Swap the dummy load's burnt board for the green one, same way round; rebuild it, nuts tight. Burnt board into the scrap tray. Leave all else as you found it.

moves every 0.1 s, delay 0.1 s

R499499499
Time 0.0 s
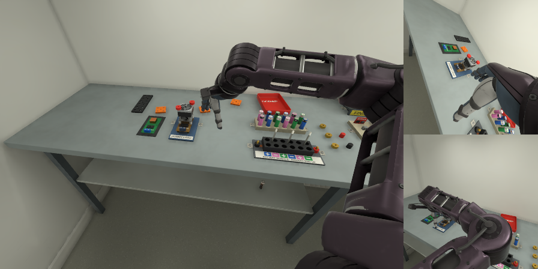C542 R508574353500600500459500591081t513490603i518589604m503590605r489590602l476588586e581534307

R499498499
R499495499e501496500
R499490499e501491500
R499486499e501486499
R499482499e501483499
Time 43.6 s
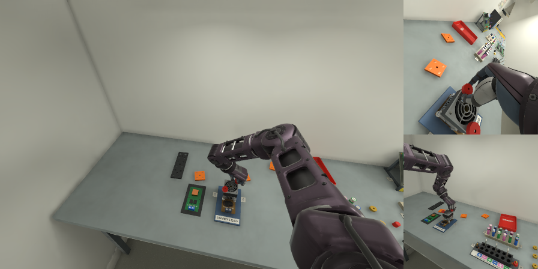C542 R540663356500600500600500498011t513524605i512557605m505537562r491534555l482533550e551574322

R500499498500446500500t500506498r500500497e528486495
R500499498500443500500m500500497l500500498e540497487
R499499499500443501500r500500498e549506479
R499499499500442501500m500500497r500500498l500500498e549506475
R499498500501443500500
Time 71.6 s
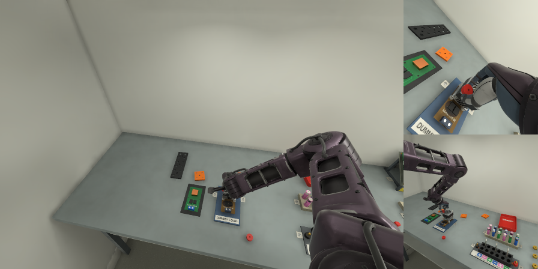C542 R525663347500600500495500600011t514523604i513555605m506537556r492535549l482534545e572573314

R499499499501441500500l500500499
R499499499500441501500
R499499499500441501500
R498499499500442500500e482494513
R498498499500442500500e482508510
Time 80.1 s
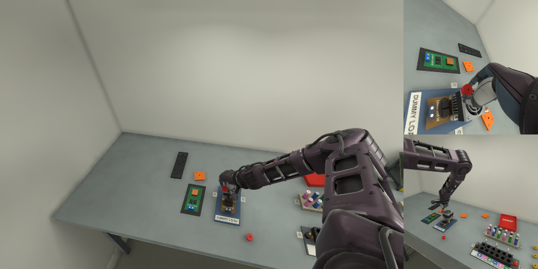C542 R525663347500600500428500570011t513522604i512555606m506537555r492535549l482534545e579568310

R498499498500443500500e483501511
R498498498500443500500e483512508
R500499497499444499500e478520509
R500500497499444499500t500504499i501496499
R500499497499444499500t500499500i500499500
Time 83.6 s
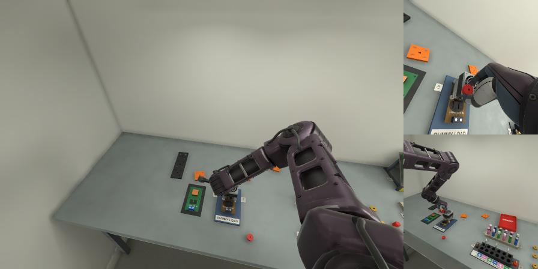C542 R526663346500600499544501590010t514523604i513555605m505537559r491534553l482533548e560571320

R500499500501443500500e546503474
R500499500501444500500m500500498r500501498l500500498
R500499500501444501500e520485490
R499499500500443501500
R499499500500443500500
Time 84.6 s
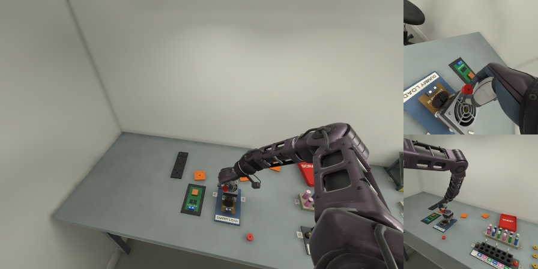C542 R525663347500600501400500493010t514523605i513555606m505537555r492535549l482534544e574568314

R500500499499445499500t500499500i500499500
R499499499499464500500t500496500i500501500
R499499499500508500500t500494500i500502499
R500500498500543500500t499494500i500505499m500500501r500500501l500500501
R501499497500556501500t499497500m500499503l500499502
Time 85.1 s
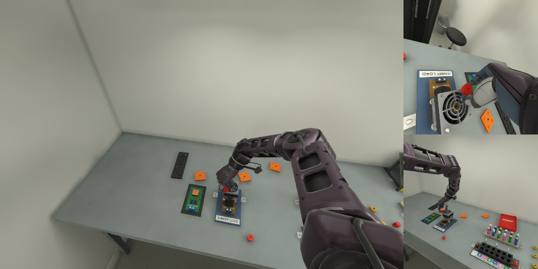C542 R526663347501600500412501452015t514520604i512558605m505537555r492535549l482534544e564574317

R500498498500557501500i500503500m500500505r500500502l501498503
R497498499500558501500m500500505l501498503
R496498499500558501500m500501504r500500502
R497498499500557501500i500499500m500500502e506489498
R499499499500557501500r500500502l500500501e505503496
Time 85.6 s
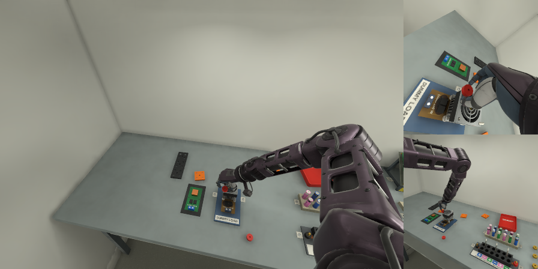C542 R525663347499600500415499552019t513517604i512562605m505536561r492535552l482532548e578567312

R502501498500557499500m500500501e506519492
R502500499500556499500r500500502
R502500499500556499500l500501501
R499499500500556500500
R498500500500556500500r500499501e468515514
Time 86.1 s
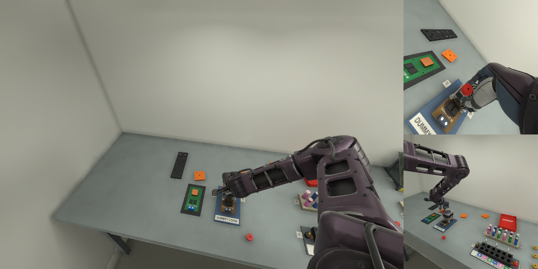C542 R525663347500600500503500600019t513517604i512561605m505536562r492535554l482532549e576574311

R499500500500556499500l500500501e462509517
R498500500500556499500e454497521
R498499500500556499500t500505500i500495500e447486523
R498498501501556499500r500500501e450485518
R498497502501547499500t500505500e464490510
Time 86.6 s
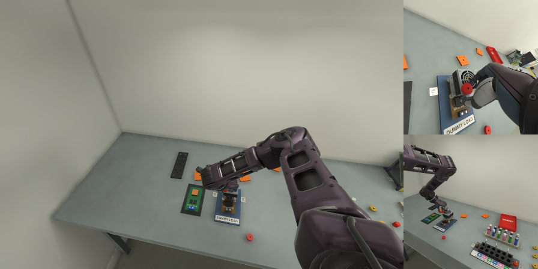C542 R526663346499600499587501549016t513519604i512559605m505536562r492534555l482532550e556575320

R498498502501526500500t500504500i500495500
Rt500504500
Rt500501500i500499500
Rt501505499i501495499m500500499r500500499l500500499
R499500500500489499500t501507498i501494498m500500497r500500497l501500498
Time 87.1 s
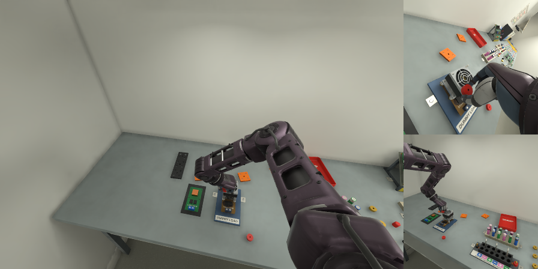C542 R525663347499600500598501518012t512522605i512556606m505536562r492534556l482532550e547573323

R500500500500467499500t501509498i501492498e508490501
R500499500500450500500m500500497l501500498
R500499498500445501500m500500497r500500498l500500498e534496493
R500500498500444501500i501494499r500500498l500500498e549508484
R500500499501444500500m500500497r500500498l500500498e556511477
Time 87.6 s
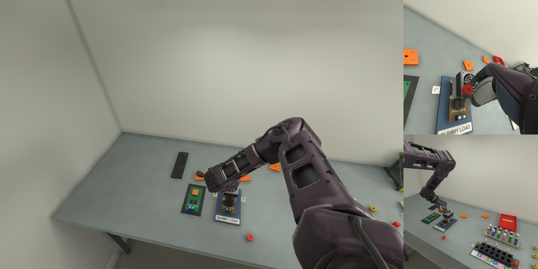C542 R526663347500600499561501579010t514524605i512555605m506537558r492534552l482533547e555570322

R500499500501444500500e553508474
R500499500501443500500i501493498r500501498l500501499e547502474
R500499500501443500500
R500499500500444501500e518486491
R499499500500444501500t498506498i501492498m500501499r499501499l500501499
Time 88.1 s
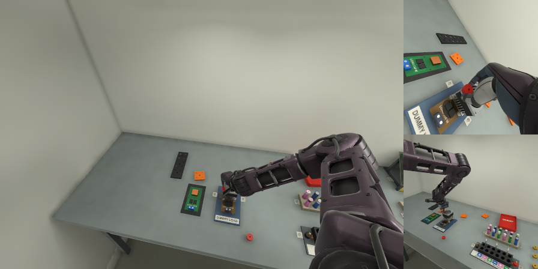C542 R525663347501600500463500593009t514524605i512556605m506537556r492535550l482533545e578572311

R499499500500444500500
R499499500500444500500
R498498500500444501500e484501510
R498498500500444501500e484513507
R500499499500444499500e479521509
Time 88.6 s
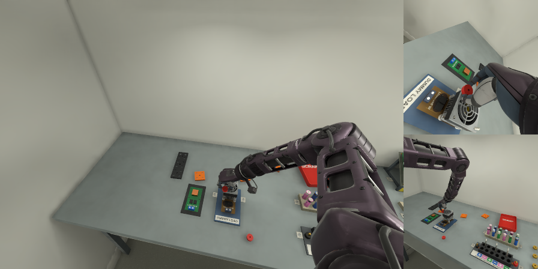C542 R525663347499600501401499514011t513523604i513555605m506538555r491535549l482534545e575567313

R500500499500444499500t499504499i500496499
R499499499499444499500t500499500i500499500
R499499499499465499500t500497500i500501500
R499499499499508500500t500495500i500503499
R500499498500542500500t500495500i500504499
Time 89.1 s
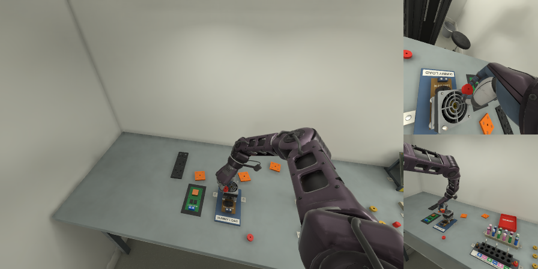C542 R526663347500600500421500439013t513522604i512557606m506538555r491535549l482534545e561575318

R501498497500555500500i500503500
R500498498500558501500
R498499499500559501500
R497499499500558501500m500499502r500500502l500500501
R497498499500557501500m500499504e504490499
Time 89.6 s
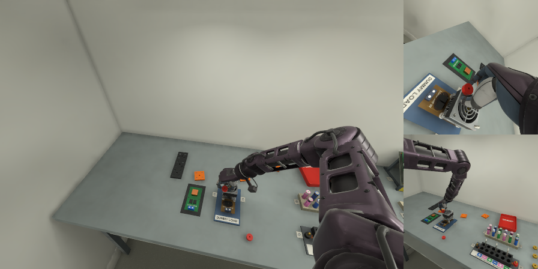C542 R525663347500600500406500534018t513518604i512560605m506538555r491535549l482534545e576568312

R499499499501556501500t499500500i500501500m500499506r500499505e505503496
R501500499500556499500l501498503e506520492
R502500499500556499500m500500504r500499503
R502500498499557499500
R500500499500556499500r500500501l500500501
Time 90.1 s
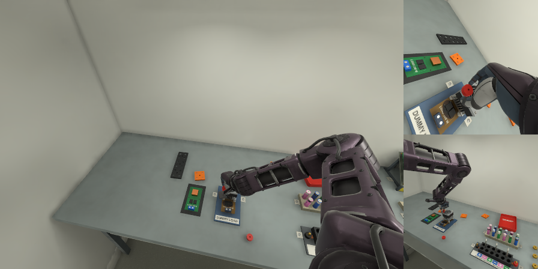C542 R525663347499600500482500598019t513518604i512561605m506536561r491534554l482532548e578571310

R499500500501556499500l500500501e468515514
R498500500501557499500r500500501e462509517
R498500500500556500500l500500501e452496522
R498499500500556500500t500504500i500495500l500500501e448484523
R499497502501557499500e448483519
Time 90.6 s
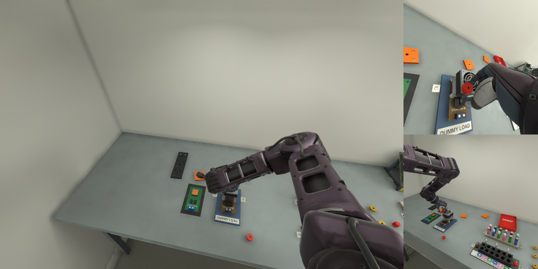C542 R526663346499600499576502565019t512518604i512562605m506536562r491534555l482532549e561577318

R498498502501546498500t500504500i500495500e463490510
R498498502501525499500t500504500i500494500
Ri501494500
Rt500499500i500498499
Rt501504499i501495498m500500499r500500499
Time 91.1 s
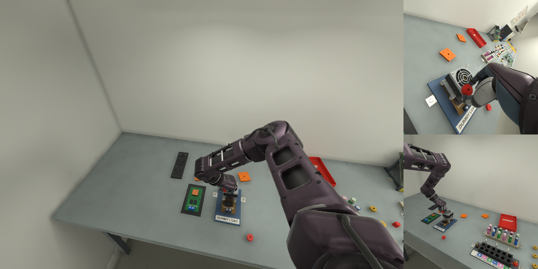C542 R526663346500600500598500518012t512522605i513555606m506536562r491534555l482532550e546573323

R499499500500489500500t501507498i501495498m500500497r500500497l501501498
R499499500500468500500e511491500
R500499500500451500500i501494499m500500497
R500499499500445500500t501506499i501493499m500500497r500500498l500500498e534496493
R500499499500443500500r500500498e548505485
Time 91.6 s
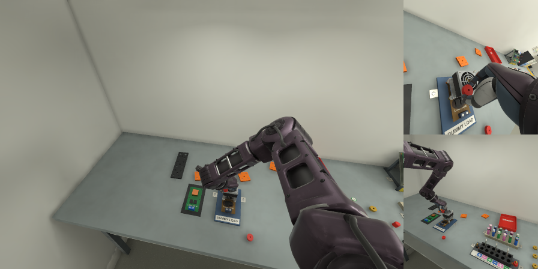C542 R526663347500600500576500565011t513523604i513555605m506536559r491534553l482533548e551570323

R500499499500443501500m500500497r500500498l500500498e556510477
R500499499501443501500t499506499r500500498e555508473
R500499499501444501500e546503474
R499499500501443500500
R499499500501443500500t498505499i501493498m500501499r500501499l500501499e520485490
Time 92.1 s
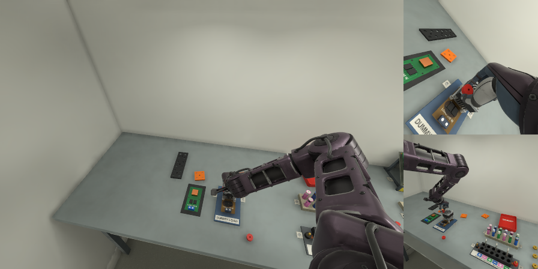C542 R525663347500600500483500599010t514523604i512555606m506536556r491534550l482533545e575573312

R499499500500444501500
R499499500500444500500
R499499499500443500500
R499499499500444501500e484501510
R499499499499445500500e484513507
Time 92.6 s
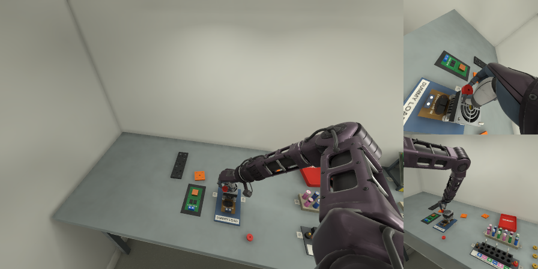C542 R525663347500600501406500534011t513523604i513555605m506537555r492535549l482534544e577566313

R500499499499445499500
R500500499500444499500t499504499i500497499
R499499498500444500500t500499500i500499500
R499499498499466500500t500496500i500501500
R499499498499511500500t500494500i500502500
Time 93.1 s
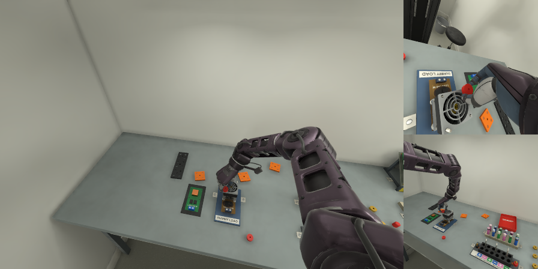C542 R525663347499600501421500439011t514523604i512557606m506537555r492535549l482534544e563574318

R500499498500546500500t500494500i500504500
R501498498500559500500t500496500i500503500
R500499498500562500500
R498498498500563501500i500501500
R497498498500563502500m500499504r500500502l500499502
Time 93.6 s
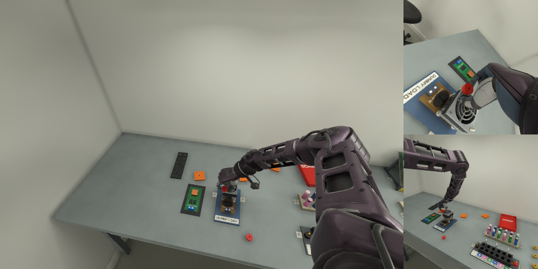C542 R525663347501600500402501519019t513517604i512560606m506537555r492535549l482534544e574569314

R498498499500561502500m500500505l501498503e507497496
R499499500500561501500t499501500m499500505e508514492
R502500498499561499500m499500504r500500502l501499502
R503500497499561499500m500500502
R500500499500560499500m500500502r500500502l500500501
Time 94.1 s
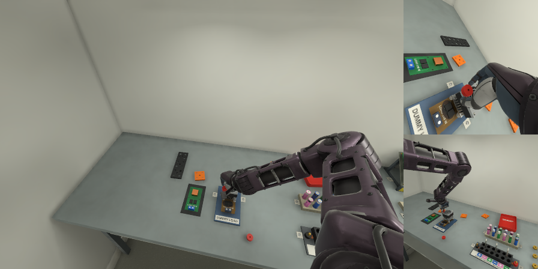C542 R525663347499600499476500597019t513518604i512561606m505537561r492535552l482532548e579570311

R498500500500560499500l500500501e468517514
R498500500500561499500r500500502l500500501e462513516
R498500499500561499500m500500501l500500501e451498522
R498500499500560499500e443485524
R498498501501561499500t500505500i500494500r500499501l500501501e446483519
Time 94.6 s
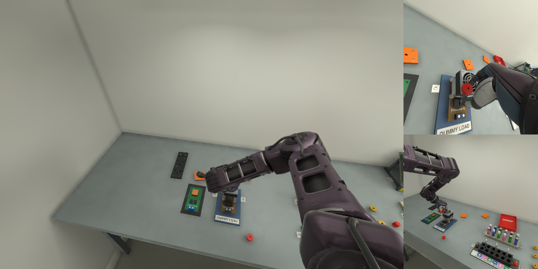C542 R526663346499600499576501565019t512518604i512561606m505537562r492535554l482532549e561577318

R498498501501561499500e456490511
R498498501501550500500i500493500e469496506
R498498501501526500500t500499500i500493500
R499499501i501493500
R499499500500501500500t501503500i501495499
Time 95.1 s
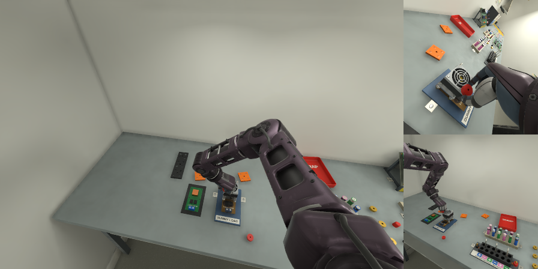C542 R526663346500600500600500491013t512520604i512554606m505537562r492534555l482533550e543572323

Rt501508498i501493497m500500498r500500498l500500498
Ri501493497m500500497
Rt501509498i501491497r500500497l501500498
Rt501507499m500500497l501500498
R499499500501490500500m500500497r500500498e500494501
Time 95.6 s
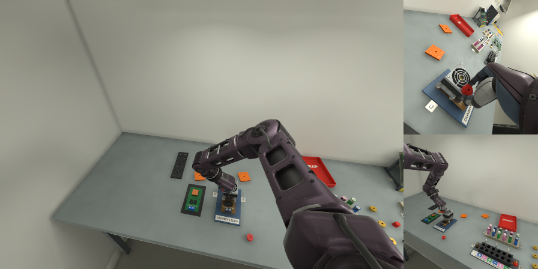C542 R525663346500600500600500491011t512522604i513554606m505537560r492534553l482533548e542572323

R500499500501471500500r500500498l500500498
R500499500500457500500e507485502
R500499499500452500500m500500497r500501498l500501498e516489500
R499500499500451500500e531501495
R499500499500450500500e547511488
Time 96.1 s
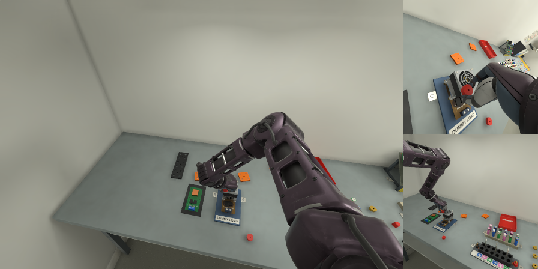C542 R526663347500600500585500552011t513522604i513554606m506537556r492534550l482534545e545567324

R499499499500451500500e551514483
R499499499501450501500e552513478
R499499499501451501500e548509476
R499499499501451500500e541501478
R499499499501450500500
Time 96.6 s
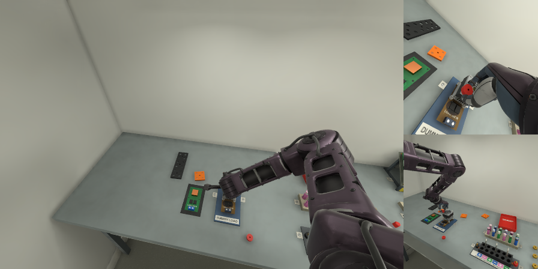C542 R525663347500600500512500599011t512522604i513554606m506537555r492535550l482534545e570573315

R499499499500450500500e527493484
R500500499500450500500
R500500499500451501500
R499500499500450501500
R499500499500451500500
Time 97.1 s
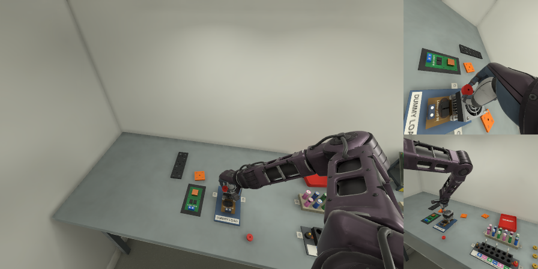C542 R525663347500600501427500569011t512523604i513554606m506537555r492535550l482534545e581569309

R499499499500452500500e482494513
R499498499500451500500e484506509
R500499498499451499500e485518506
R500500498499450499500t500508498r500501499
R501501498500451499500
